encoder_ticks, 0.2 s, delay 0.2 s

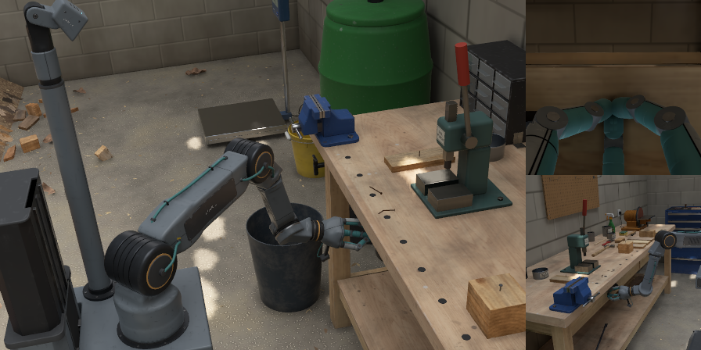R joints -42 75 86 -151 71 86, 689 354 751, 96 0 -28, 14 86 48, 0, tips 0 -8 145, 7 2 145, -4 3 144. Torso joints 473. Camera 163 -1235 1903, 12 86 -49, 98 -19 -8
1565,2898,3032,325,2858,3027,0,0,-8,145,7,2,145,-4,3,144,473

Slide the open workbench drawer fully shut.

1490,2852,3190,324,2965,3073,47,0,-32,147,27,16,146,-28,16,146,473
